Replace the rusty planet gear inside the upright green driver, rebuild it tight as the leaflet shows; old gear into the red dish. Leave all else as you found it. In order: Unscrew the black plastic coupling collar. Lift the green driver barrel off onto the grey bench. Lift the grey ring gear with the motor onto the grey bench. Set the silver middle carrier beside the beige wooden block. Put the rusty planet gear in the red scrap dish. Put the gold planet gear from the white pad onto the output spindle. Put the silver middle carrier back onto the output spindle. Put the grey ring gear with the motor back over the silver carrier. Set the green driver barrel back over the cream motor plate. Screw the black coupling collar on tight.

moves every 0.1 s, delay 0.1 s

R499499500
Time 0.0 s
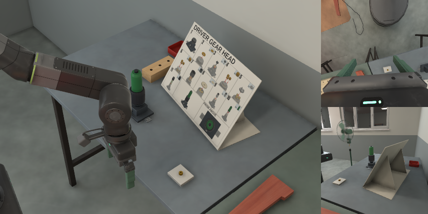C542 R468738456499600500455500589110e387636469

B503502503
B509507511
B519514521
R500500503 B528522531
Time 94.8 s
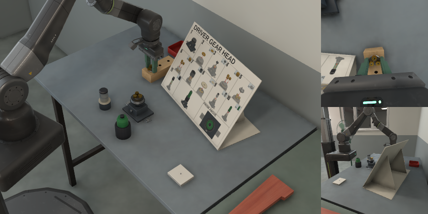C542 R489797642500600500438500579033e430674607

R498482496
R497478490
R494476476
R491475462
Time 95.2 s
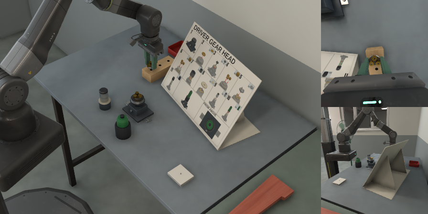C542 R488791640500600500438500579033e428670604

R489477453
R488480450
R487483448
R487486448499499500500
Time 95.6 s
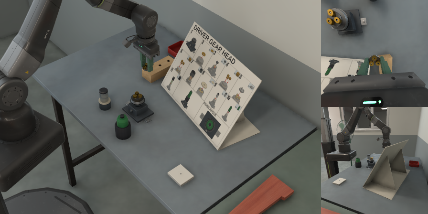C542 R483780619500600500438500579033e422655589

R487489448
R488491448
R489497452
R490503460
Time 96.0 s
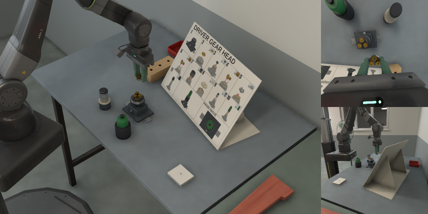C542 R478776600500600500438500578033e418649579

R493508476
R496510490
R498507497
R499502499
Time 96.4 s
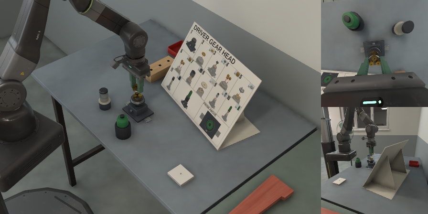C542 R475780588500600500438500578033e419648575

hold
hold
R500500500
R500501500
R500502500
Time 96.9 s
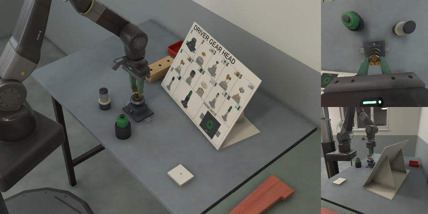C542 R475780588500600500438500578033e420648575

R499503500
R499503500
R499503500
R499504500
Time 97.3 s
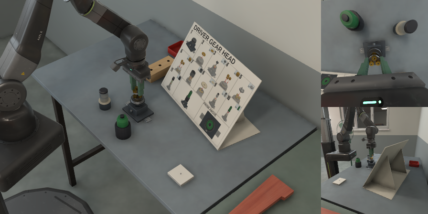C542 R475782588500600500438500578033e421649576

R499504499
R499504499
R499503500
R498502500
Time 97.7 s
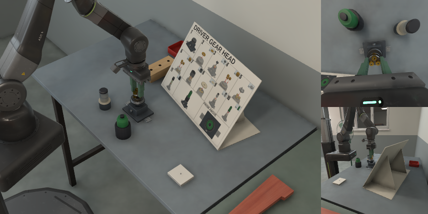C542 R475784588500600500438500578033e422650577

R499501500
hold
hold
R499499500
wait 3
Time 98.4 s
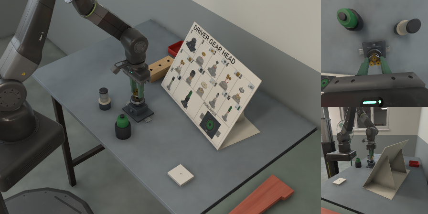C542 R475784588500600500438500578033e422650577

R499499499500500500520
hold
hold
hold
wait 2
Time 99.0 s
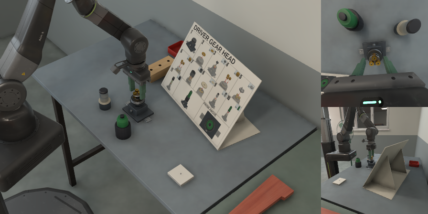C542 R475784588500600500438500578053e422650577

hold
R499500500
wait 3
R499494500
R498488500501500500518
R495483500
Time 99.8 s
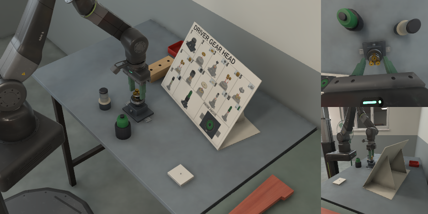C542 R475783588500600500438500578053e421649576

R488482501500500500500
R475485505
R462492508500501500500
R453500510
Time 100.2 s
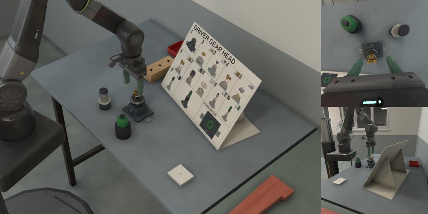C542 R470777589500600500438500578071e414645574

R451506511500501500500
R454510510500502500500
R460512508
R472511505
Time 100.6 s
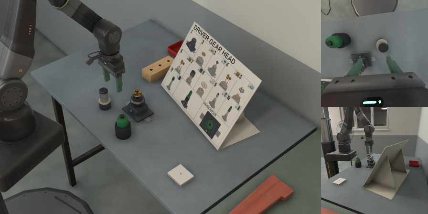C542 R450779594500600500439501580071e404642576

R485508503
R494504501
hold
hold
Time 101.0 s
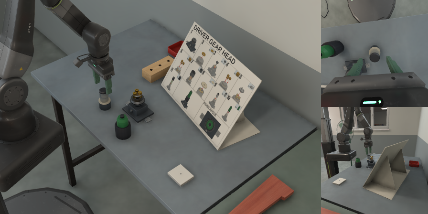C542 R442783596500600500440500580071e402642579

hold
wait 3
R499507500500500500496
R499516500
R500529500
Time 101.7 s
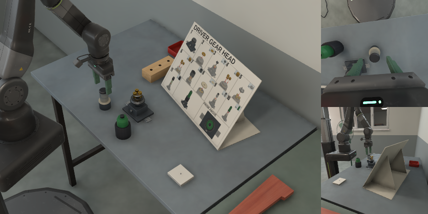C542 R442784596500600500440500580071e403643580

R500538500
R500538500
R499531500
R499521500
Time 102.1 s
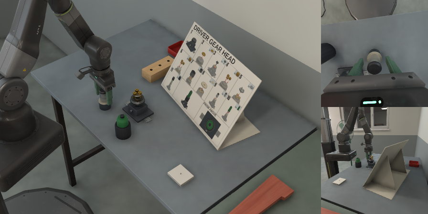C542 R442800596500600500440500580067e416654593

R499513499
hold
hold
R500499500
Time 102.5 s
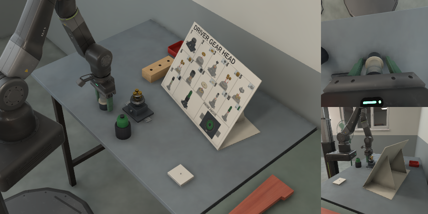C542 R442805596500600500440500580067e418657595

hold
hold
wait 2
R499500499500501500470
hold
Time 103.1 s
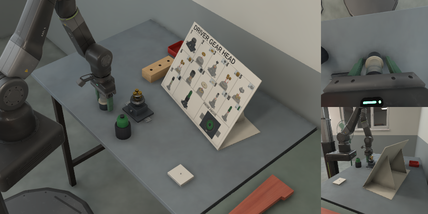C542 R443805596500600500440500580067e419657596

hold
R499499500
hold
hold
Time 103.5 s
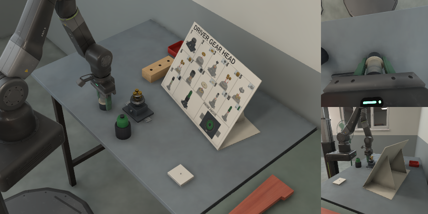C542 R442805596500600500441500580046e419657596

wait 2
R499493499
R500485499500499500500
R502472499500497500500
R506460498500495500500
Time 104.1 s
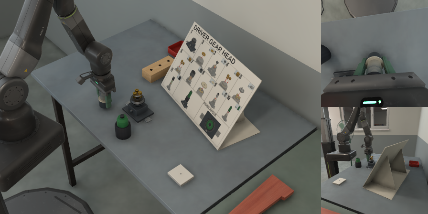C542 R443801596500600500440500580046e417655594

R514454496500494500500
R523455494500493500500
R532460492500492500500
R539466490500492500500
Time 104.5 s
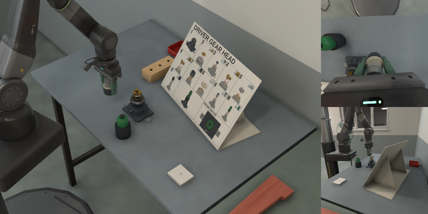C542 R450782594500600500432500573046e407644580

R544474489500492500500
R545482489499493499500
R539494491499494499500
R529504493500495499500
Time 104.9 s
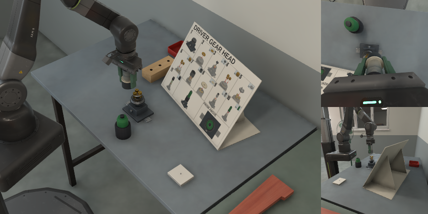C542 R471773589500600500423500564046e413644573

R516510496500497499500
R505511499
R499506500
hold
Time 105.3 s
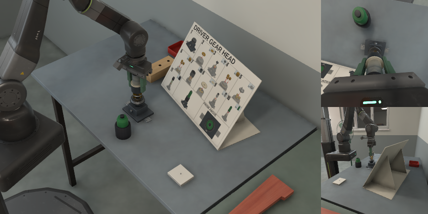C542 R475778588500600500422500562046e417647574

hold
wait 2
R499499500
R499500500
R498501499
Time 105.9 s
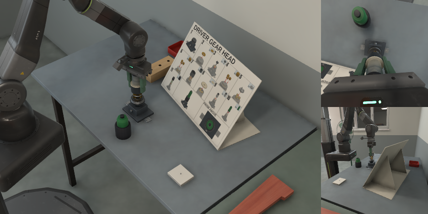C542 R475778588500600500422500562046e418647574

R498502499
R499503500
R499504500
R499504500
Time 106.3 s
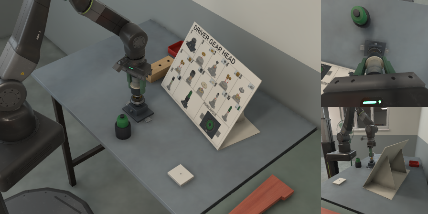C542 R475780588500600500422500562046e419648575

R499503499
R499503499
R499503499
R499503500
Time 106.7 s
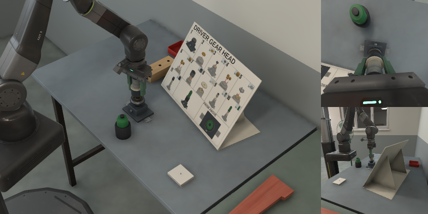C542 R475782588500600500422500562046e420649575

R498503500
R498503500
R499503500
R499503499
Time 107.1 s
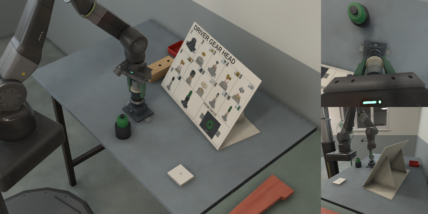C542 R475784588500600500422500562046e421650576

R499503499
R499503500
R499502500
hold
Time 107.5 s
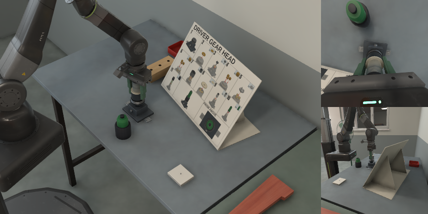C542 R475786588500600500422500562046e423651577

R498500499
R498500499
R499500500
hold
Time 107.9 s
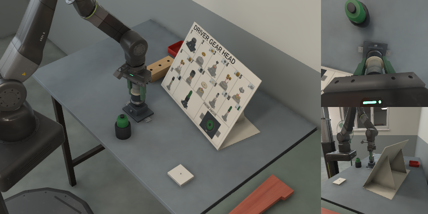C542 R475787588500600500422500562046e423651577

hold
R499498500
hold
hold
hold
R499499499500500500520
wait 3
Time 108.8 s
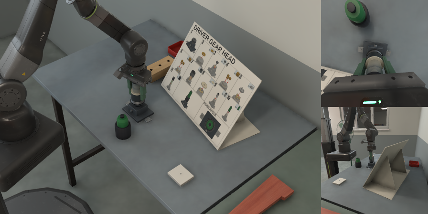C542 R475787588500600500422500562047e424651577

hold
hold
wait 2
R499494500
R499486500
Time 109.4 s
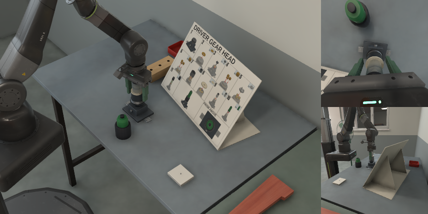C542 R475786588500600500422500562066e423651577

R499473500
R499462499
R498460499500499500500
R498464498500498500500
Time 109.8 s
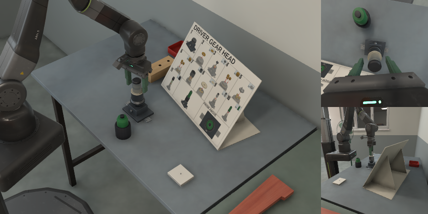C542 R475772588500600500421500562066e414645572

R495475491500496500500
R492486481500493500500
R487498469500489500500
R483507460500486500500
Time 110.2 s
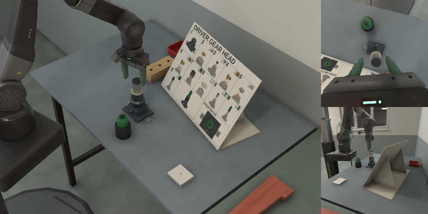C542 R472765580500600500415500553066e408640566

R481516456500484500500
R481521457499484500500
R484524463499485500500
R487525471499487500500
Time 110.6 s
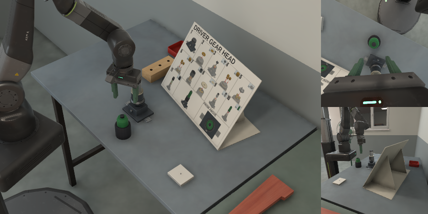C542 R465772564500600500406500535066e408640561

R492520482500491500500
R496514492500494500500
R498507497
hold
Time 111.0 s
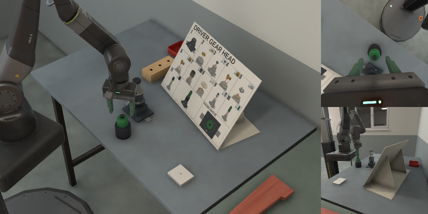C542 R462781558500600501403500522066e414642560

hold
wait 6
R499500501
hold
hold
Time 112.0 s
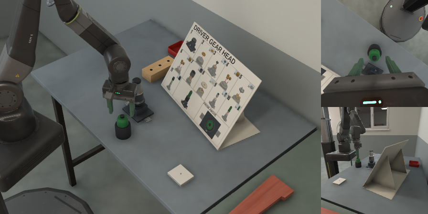C542 R462781558500600500403500522066e414642560

hold
R499506500500500500494
R499514501
R500521501
R500524501
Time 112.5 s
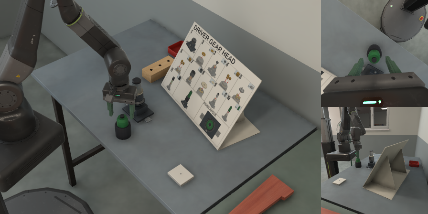C542 R462786558500600500403500522060e420645562

R499520501
R499512501
R499505500
hold
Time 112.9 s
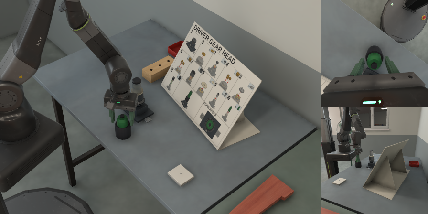C542 R462792558500600500403499522060e425648563

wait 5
R499500500500500500470
hold
hold
hold
hold
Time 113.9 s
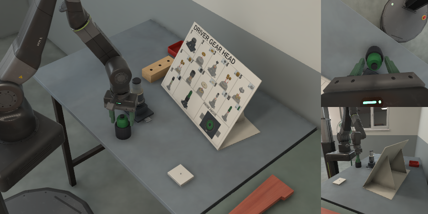C542 R462793558500600500403500522041e426649564

hold
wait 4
R499492500
R499483500
R499475500
